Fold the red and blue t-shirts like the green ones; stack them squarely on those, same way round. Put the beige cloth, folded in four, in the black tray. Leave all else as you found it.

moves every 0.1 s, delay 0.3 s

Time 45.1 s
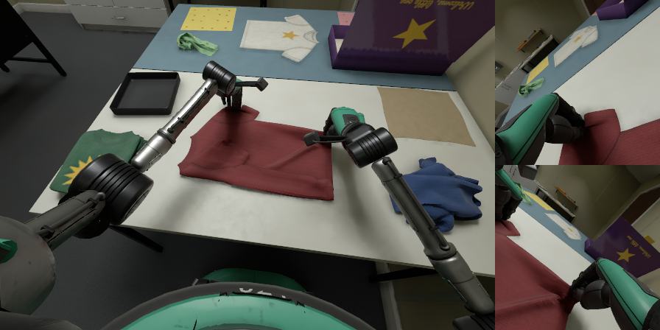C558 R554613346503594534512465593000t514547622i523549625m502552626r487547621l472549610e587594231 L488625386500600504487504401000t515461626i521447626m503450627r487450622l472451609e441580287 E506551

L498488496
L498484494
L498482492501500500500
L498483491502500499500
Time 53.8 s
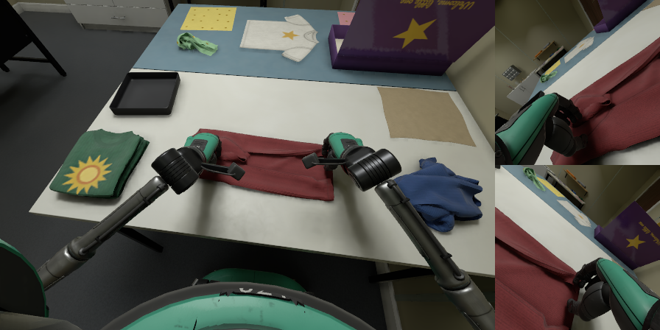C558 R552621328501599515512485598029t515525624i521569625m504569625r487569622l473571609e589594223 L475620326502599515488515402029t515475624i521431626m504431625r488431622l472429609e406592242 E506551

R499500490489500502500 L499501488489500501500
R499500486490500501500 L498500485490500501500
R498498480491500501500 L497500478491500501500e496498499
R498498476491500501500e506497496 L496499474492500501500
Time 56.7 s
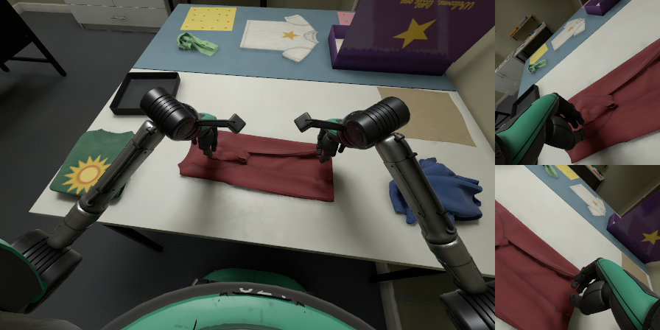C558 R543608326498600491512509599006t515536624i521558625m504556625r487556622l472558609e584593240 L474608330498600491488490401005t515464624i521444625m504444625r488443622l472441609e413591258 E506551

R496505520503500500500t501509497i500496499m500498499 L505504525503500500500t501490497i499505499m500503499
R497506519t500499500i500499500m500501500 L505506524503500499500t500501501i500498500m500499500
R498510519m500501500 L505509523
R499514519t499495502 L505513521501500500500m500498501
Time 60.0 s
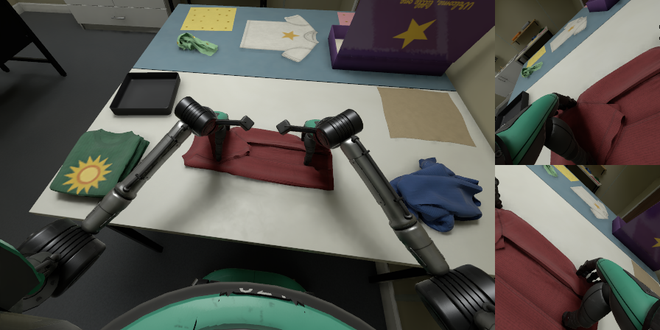C558 R540624340499600497512503599076t515503624i521592625m504597625r488591622l473588609e579594244 L478625347499600496488496401096t515513623i521393624m504392625r488389620l473399604e420593262 E506551

R500503495t500511500i500494500m500497500r500496500l499501500 L499502496
R500503495t501500500i500499500r499500500l499504499 L499502496i500498499
R500503496t500497500m500496501r500502500 L499502496i500497499
R500503496i500501501m500496501r500502500 L500502496
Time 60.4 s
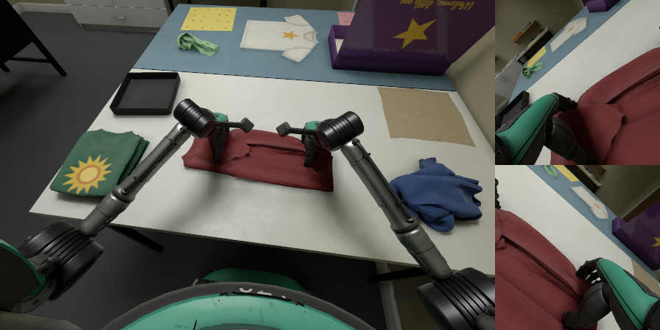C558 R540624338499600497512503599072t515505624i521590625m504594625r488590622l473587610e579595243 L478625346499600497488497401096t515512623i521397625m504395626r488393622l472396602e419593261 E506551

R500503495m500495501 L500502496i501496499m500501500
R500503495i501501500 L500502496e496498500
R500503496m500495501 L499502496
Ri501500500 L499502497
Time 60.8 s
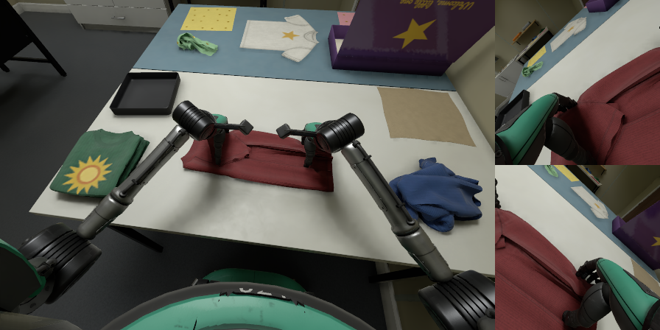C558 R539623337499600497512503599071t515504624i521590626m504592625r487590622l472591608e579595242 L478625344499600497488497401096t515512623i521395624m504395626r488393622l472396602e418593260 E506551

L500502497
L500501496
Rm499497500 L500501496
Rm499498500 L499501496
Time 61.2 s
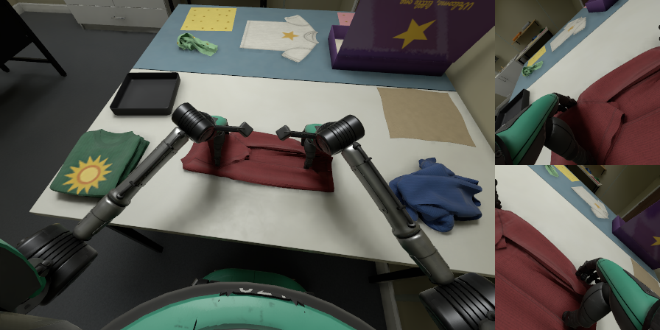C558 R539624336499600497512503599071t515504624i521590625m504589625r487590622l472592608e580595241 L478625343499600497488497401096t515512623i521393624m504394625r488393622l472396602e417593260 E506551

L499502497
L499502497i500501500
Ri500499500 L500501497
L500501496
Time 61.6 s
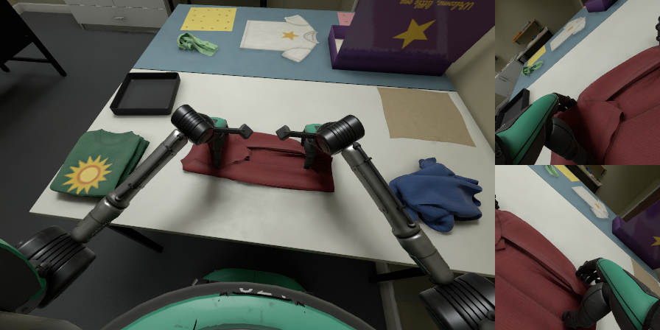C558 R539624336499600497512503599070t515504624i521590626m504589625r487590622l472592608e580595241 L477625341499600497488496401096t515512623i521393624m504394625r488393622l472396602e417593259 E506551

Rm500499501 L500502496
L500502496
L500501497i500501500
Rm500500501
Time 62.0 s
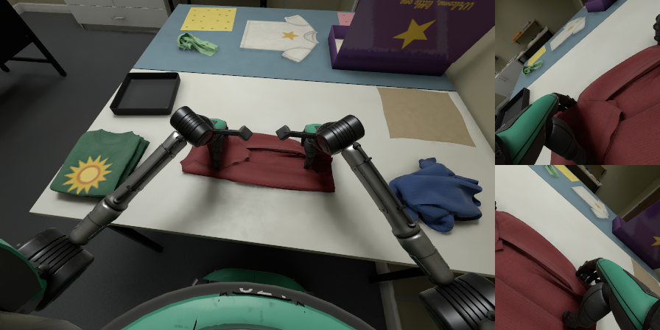C558 R539624336499600497512503599070t515504624i521589626m504589625r487590622l472592608e580595241 L477625340499600497488496401096t515512623i521394624m504394625r488393622l472396602e416593258 E506551

Li499502500
Li499503501
Li499505502
Ri499500500 Li500506502
Li500506502
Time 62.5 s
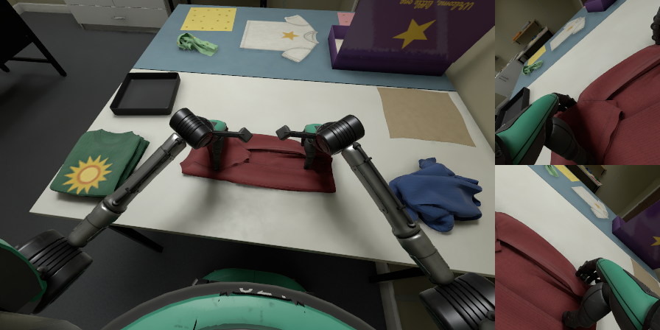C558 R539623336499600497512503599070t515504624i521589626m504589626r487590622l472592608e580595241 L477625339499600496488496401096t515512623i521396624m504394625r488393622l472396602e416593257 E506551

Rm500501500 Li500506501
Li500505501m500500501
Li500505501m500499500
Ri500500499 Li500505502
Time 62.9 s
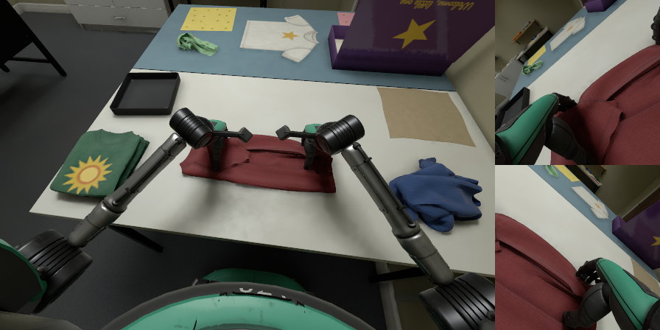C558 R539623336499600497512503599070t515504624i520590625m504589626r487590622l472592608e580595241 L477625339499600497488496401096t515512623i520399625m504395625r488393622l472396602e416593257 E506551

R501503499i501500499 Li500505502
Li501505501m500499500
Li501503500m500499500
Ri500500501 Li501501500
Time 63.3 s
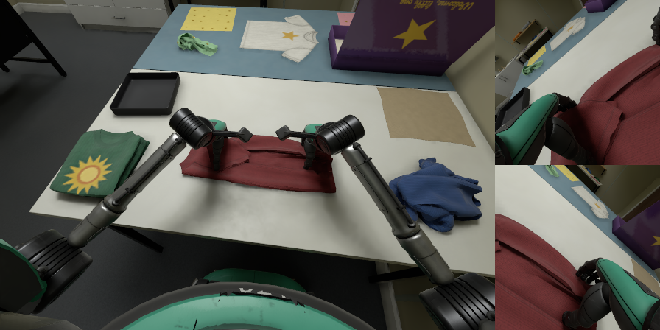C558 R539624336499600497512503599071t515504624i521590625m504590625r487590622l472592608e580595241 L477625339499600497488497401096t515512623i520402627m504395626r488393622l472396602e416593258 E506551

Li500499500m500499500
hold
hold
R501497499 L500496501t500496501i500503500m500504499r500504500l500503502
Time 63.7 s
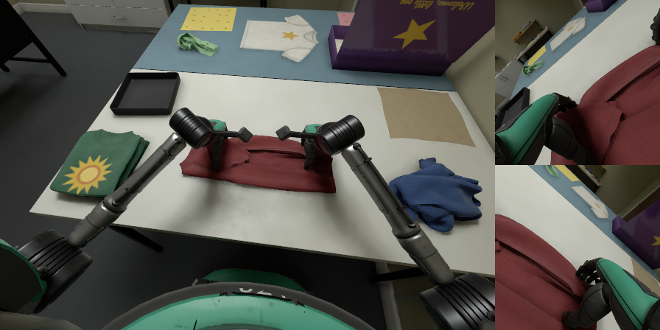C558 R539624336499600497512503599071t515504624i521590625m504590625r487590622l472592608e580595241 L477625339499600497488497401096t515512623i521403626m504394626r488393622l472396602e416593257 E506551

R501491499 L500490501t500491501i500507499m500509499r500510500l500507504
R501485500i500499500 L500484501t500489501m500512500r500511500l500509505
R500482500 L500481500t500494501i500500499m500511501r500511500l500508504
R500482499 L500481499500501500500t500494500i500500499m500506500r500504500l500503502
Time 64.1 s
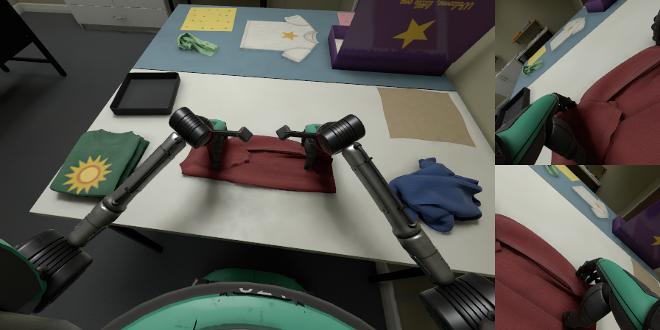C558 R539622335499600496512504599071t515504624i521590625m504590626r487590622l472592608e580595241 L477623339499600496488496401091t515508624i521406627m504398625r488398622l472399604e416593258 E506551

R501483498 L499482499500503500500t500495501i500502500m500501500r500505500l501504502
R504483497e506496504 L496482499501506500500t500482501i500509501m500502500r500505500l501504501
R506483496501500500500 L493483498501508500500t500498500i500501500m500501500r500501500l501500500
R510484492 L488484497501509500500t500495500i500503500m500503500r500504500l500503501
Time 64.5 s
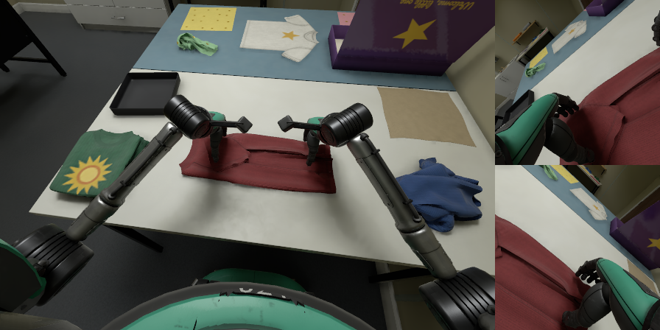C558 R540615335499600496512504599071t515504624i521589625m504590626r487590622l472592608e580594243 L477616339499600496486496401076t515499625i521409625m504408625r488407622l472407608e415592260 E506551

R513485489501500500500 L484485495501509499500t500507499i500496499m500501500r500498500l500498500
R517487487501500499500 L479486494501509499500
R520488486 L476487494501509500500m500499500
R522490484501500500500 L474489493501508500500
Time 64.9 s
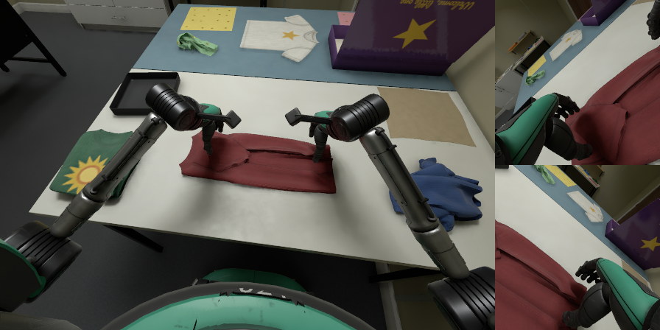C558 R543609332499600497512503599071t515504624i521589625m504590626r487590622l472592608e584593242 L473609338499600498475498403067t515493625i521413626m504410625r488411622l473410609e409589259 E506551

R523492484 L473491493501508500500
R522494484501500500500 L473494492500508500500
R521496484 L474496493500507500500
R519498485 L477497494500505500500
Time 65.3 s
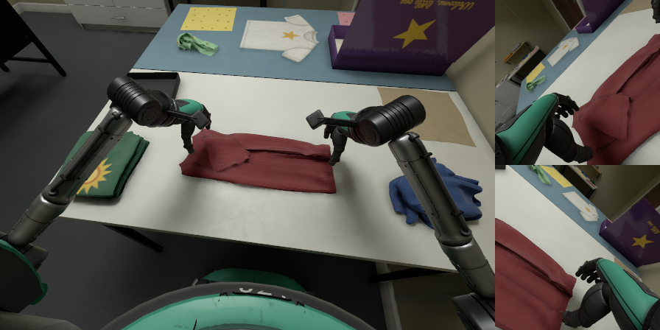C558 R551605327499600499512501599071t515504624i521589625m504590626r487590622l472592608e588592237 L464605336499600499465499406073t515497625i521410625m504409625r488409622l473409609e402586256 E506551

R517499488 L480498495501504500500
R510499493 L488499497500503500500
R504500497
hold
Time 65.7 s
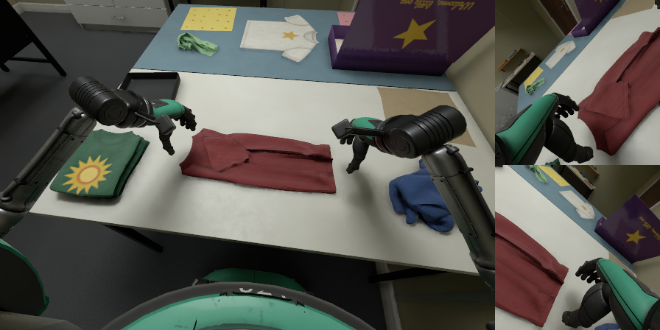C558 R559604321499600500512500599071t515504624i521589625m504590626r487590622l472592608e594590229 L454603333499600500456500410073t515497625i521410625m504409625r488409622l473409609e393580250 E506551

hold
hold
R496500504501503500500t500505500i500495500m500494500r500495500l501495501 L502500501500503500500t500495500i500507500m500506500r500505500l499506501
R491500507501506500500t500511500i500489500m500489500r500489500l501489501 L505500502500507500500t500490500i500512500m500511500r500510500l499511501
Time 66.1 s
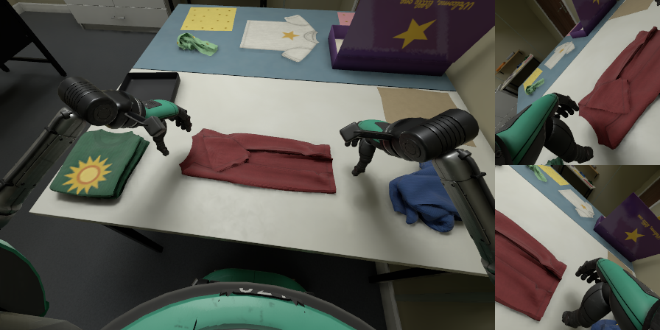C558 R561604319499600500512500599071t515504624i521589625m504590626r487590622l472592608e596589226 L452603333499600500454500411073t515497625i521410625m504409625r488409622l473409609e391579247 E506551

R486500510500508500500t500512500i500488500m500488500r500488500l500488500 L508501504500510500500t500489500i500513500m500512500r500511500l499510500
R485501511500509499500t500511500i500488500m500488500r500488500l500490500 L509501505500511499500t500490500i500512500m500512500r500511500
R484501513500510499500t500510500i500488500m500487500r500488500l500490500 L510501505500513499500t500490500i500507500m500511500r500512500l500507499
R483501513501511500500t500509500i500488500m500488500r500488500l500489500 L510501505501514499500t500490500i500505500m500505500r500505500l500504500
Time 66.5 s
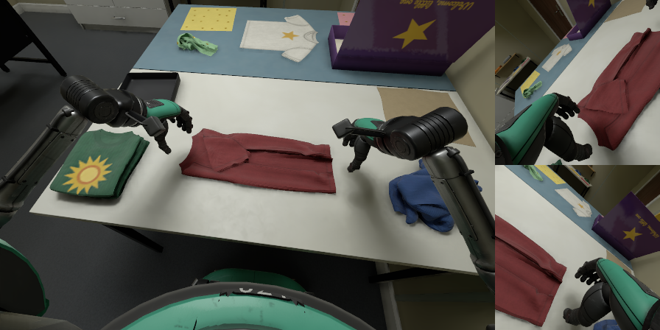C558 R558604321499600501517500599056t515511625i521582625m504582626r487583622l473583610e594590228 L453603333499600500449500414058t515491625i521418625m504417625r488416622l473419611e391579249 E506551

R482502514501512500500t500510500i500494500m500494500r500494500l500496500 L511501505501515500500t500497500i500504500m500504500r500505500l500505500
R482503514501513500500t500501499m500498499r500496500l500496500 L511503505500516500500t500496500
R482503514500514500500t501511497i500493498m500495498 L512503505500517499500t500495499m500503500
R483504513500514500500t500503500i500498500m500498500 L511504505500518499500t500498500m500501500
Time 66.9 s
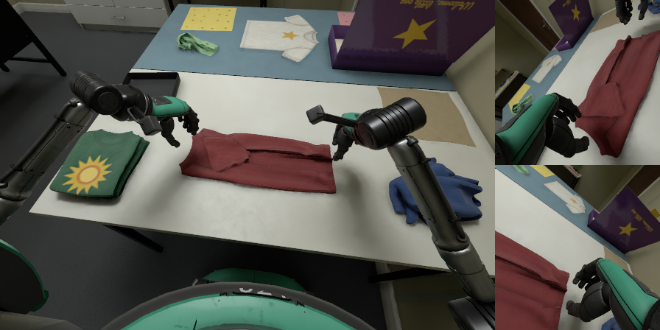C558 R552604326500600501531499595029t515523625i521567626m504567626r487568622l473570609e587593236 L457604335500600501434501425036t515479625i521428625m504428625r488427622l472426609e392578252 E506551

R484505513501515499500t500508499i500496499m500498500 L512505504501519499500
R484507513501515499500t499497502i500503501m500501501 L511506504501519499500
R485507512501515499500t500498501 L511508503500518500500
R486508511500515500500t500497501 L510509503500518500500
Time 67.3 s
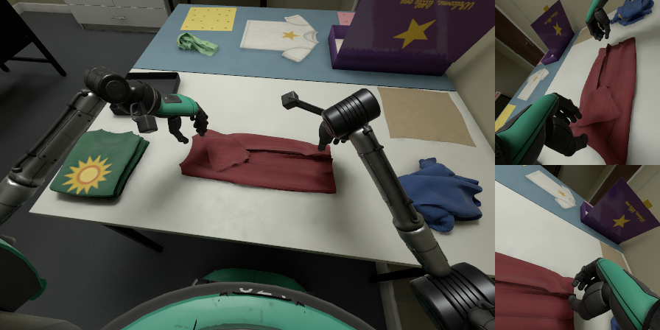C558 R545606332500600501549499587018t516531623i521563625m504564625r487565622l473568610e577595245 L462605337501600500418501443030t515476624i521431625m504430625r488429622l472427609e394578258 E506551

R488508510501515500500 L510509502500519500500
R489509509501514500500e482497513 L509509502500518499500
R490510509501514499500 L509510501500517499500
R492510508500513499500 L508511501501517500500
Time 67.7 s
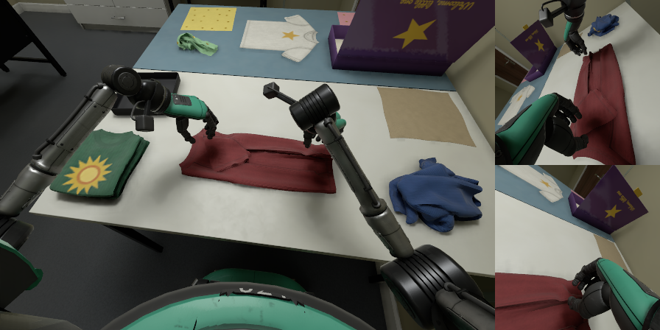C558 R539609337501600501567498575020t515529625i521565626m504564625r487565622l473567610e567595251 L466609339501600501406501466031t515476625i521431625m504430625r488429622l472427609e398579264 E506551

R493510506500512500500 L507511501501516500500
R495511505500510500500 L506511500500514500500
R496516505 L505514499500510500500
R497520504501502500500 L505518499500506500500
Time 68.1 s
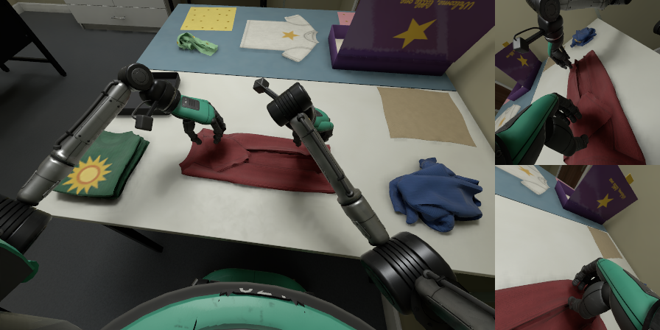C558 R535613340502600501580497561021t515529625i521565626m504564625r487565622l473567610e560594256 L470613339502600501400502491031t515477625i521431625m504430625r488429622l472427609e403579269 E506551

R498522503 L504523499
R498520502 L503524500
R499513501 L502516500
R499506500
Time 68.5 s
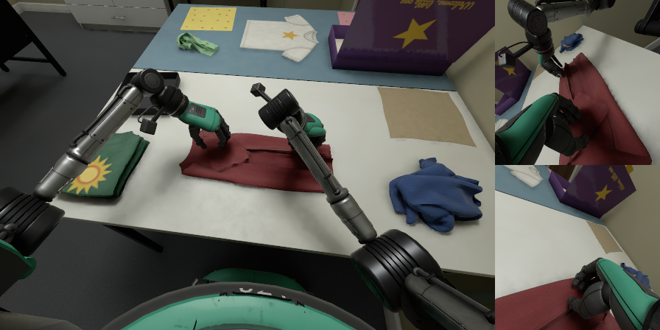C558 R534620342502600502584497554021t515529625i521565626m504564625r487565622l473567610e555593257 L472619339502600500400502503031t515477625i521431625m504430625r488429622l472427609e406580271 E506551

hold
L500501500500500500500i501499500m500499500
hold
R500502501499498500500i500499500m500501500 L499501499500499500500
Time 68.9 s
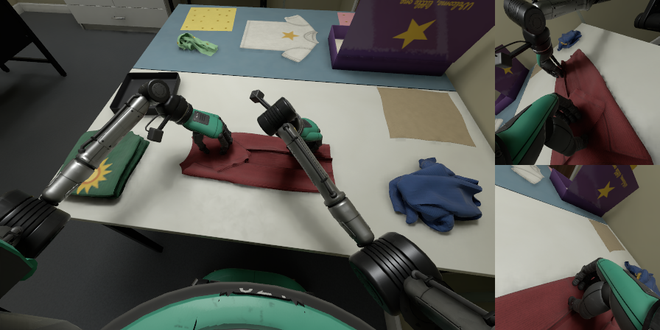C558 R533624343502600502584497554020t515530624i521565626m504564625r487565622l473567610e555594256 L473624339502600500400502503031t515477625i521431625m504431625r488429622l472427609e408582271 E506551

R500502503499496500500t501499500 L499501497500497500500i500498501
R499503506500495500500 L500501494500495500500t499499499
R499502507500494500500t501499500 L500501493500493500500m500499501
R499502508500493500500t501499500 L500501492500493500500
R499502509500492500500i500501500 L500501492499492500500
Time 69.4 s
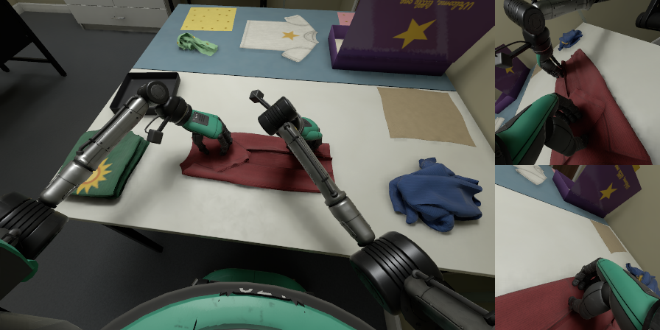C558 R533624344502600502582498557020t514529624i521564625m504565625r487565622l473567610e555594256 L473624338503600501400503501031t515476625i521430625m504430625r488429622l472427609e407582270 E506551

R498502509500491500500 L500501492499492501500
R497502510500491500500t502499501 L501501491499491501500t501501501
R497502510500491500500 L502501490500490500500
R497503510500490499500 L502501489500490500500
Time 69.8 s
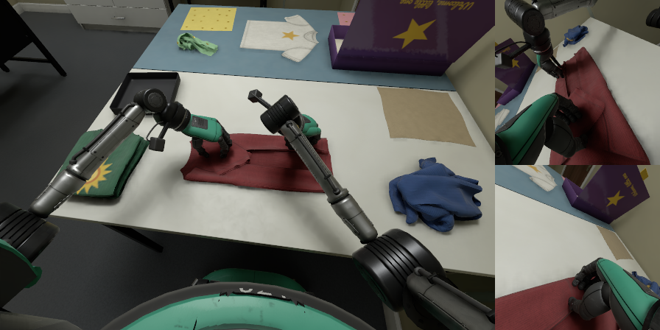C558 R532624347501600502576497565021t514529624i521564625m504565625r487565622l473567610e556593257 L473624335503600501400503491031t514476624i521430626m504429626r488429622l472427609e405583266 E506551

R496503511500489499500e509495506 L502501489500490500500
R495503511500489500500t502500500e514493509 L503501489499489500500
R495503511500489500500e514492509 L503501489499489500500m500501500
R495503511500488500500e509495507 L504501489500488500500i500500499
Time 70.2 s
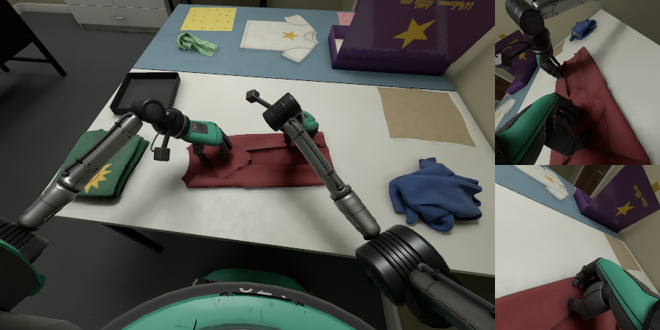C558 R531624352502600503565497576021t514528625i521564625m504565625r487565622l473567610e558592260 L474624331503600502403503476032t515476625i521430626m504429626r488429622l472427609e401584260 E506551

R494503511500488500500i500501500e505496505 L505501488500488500500
R493503511500488500500t503500500 L506501487500488500500
R492503511500487500500 L506501488499488500500t500500499m500500499
R492503511500487500500 L507501488499487500500
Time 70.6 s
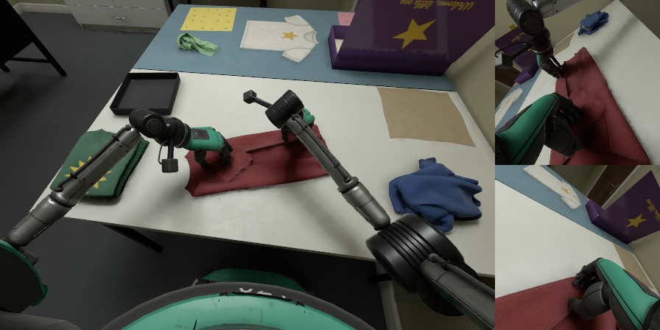C558 R529624356501600503554497584021t515528624i521564625m504565625r487565622l473567610e562589262 L475624327503600502407503463031t515476625i521430625m504430626r488429622l472427609e400584255 E506551

R492503511500487500500 L508501488500486500500i500500501
R491503510500487500500 L509501488500486500500i500498501m500499500r500502500l500502500
R491503509500486500500 L509501489500487500500t501495499i500501500m500501500r500505500l500505500
R490503509500486500500 L510501489499487500500t501490499i500503499m500502500
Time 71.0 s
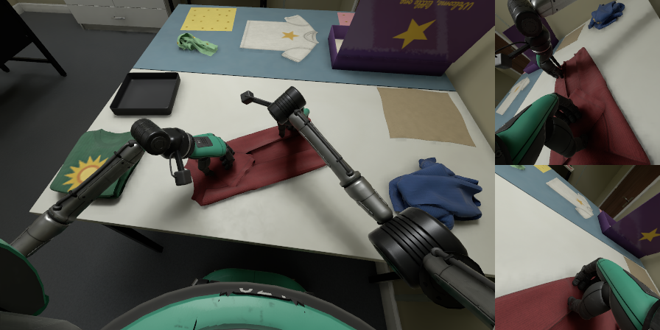C558 R525624360501600503539497592021t516529624i521565625m504565625r487565622l473567610e563588264 L477625322502600502415503447031t515476624i521430625m504430625r488429622l472427609e399586250 E506551

R490503509500486500500t501500500i501500500 L511501489499487500500t501489498i500504499m500503500
R489503508500487500500 L511501489500486500500
R488503507500487500500t500500501 L511501490500486501500t500498500r500502500l501502500
R488502507500486500500 L512501490500487500500t500502501
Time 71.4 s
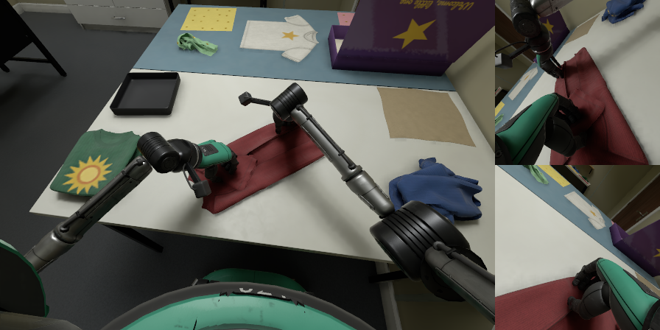C558 R521624364500600503519497598021t516529624i521565625m504565625r487565622l473567610e563586267 L482625317502600502428503431021t516468623i521433624m504432624r488434622l472432609e403590243 E506551

R488503506500486500500 L512500491500487500500t500504502i500499501r500502500l500502500
R489503505500487500500i499500500 L512501492500487500500m500500501r500502500l500502500
R488503504500487501500 L513501493500487500500t500503501
R488503504500487501500 L514501493499488500500m500501500r500502500l500502500
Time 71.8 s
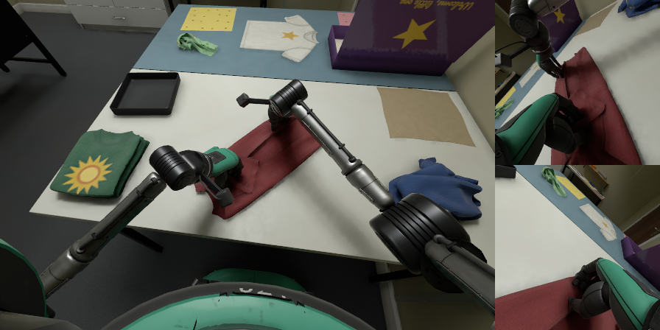C558 R516623367500600503501497600021t515529625i522565625m504565625r487565622l473567610e563584270 L486625313502600503442503419019t515468623i521434624m504433624r488436622l473434609e409595237 E506551

R488503504500487500500t502500500i500500501 L513501494499488500500m500501500
R489503503500488500500 L513501494500488500500
R489503502500488500500 L513501495500488500500t500501500
R490503501500488500500 L513501495500489501500
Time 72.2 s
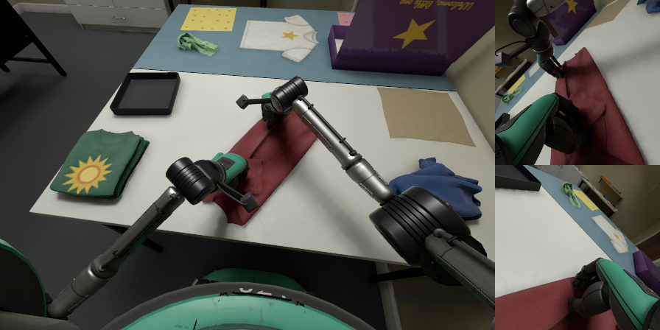C558 R512623369499600503485497599021t514529625i521565625m504565625r487565622l473567610e563582271 L491624311501600503455503411022t515470624i521433625m504434625r488438622l472436609e416598234 E506551

R490503501500488500500t502500500i500501500 L513502496499490501500
R490503500500489500500m500500501 L512502497500490500500
R490503500500490500500 L512502498500490500500
R491503499500490500500t501499499 L511502498499490500500e515503502
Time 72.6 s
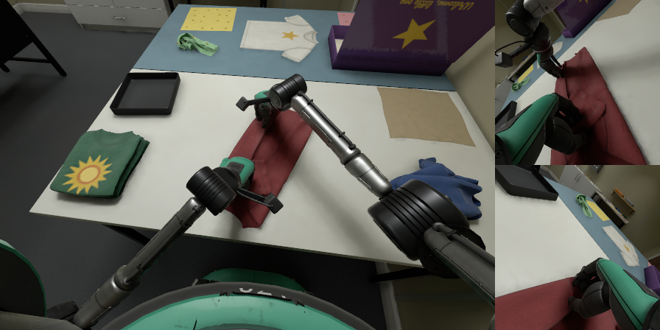C558 R508623370499600503468497595021t515529625i521564626m504565625r487565622l473567610e562580274 L497625308500600503472503404022t515471624i521433625m504434625r488438622l472437609e427601231 E506551

R492503499500491500500i500501499 L511502499499491500500e511502507
R492503499500491500500 L510502499500492500500e509502508
R492503499500492500500m500501500 L510502499500493500500e509501508
R493503498500492500500t501499500m500499499r500498500l500498500 L509502499499493500500e508501508
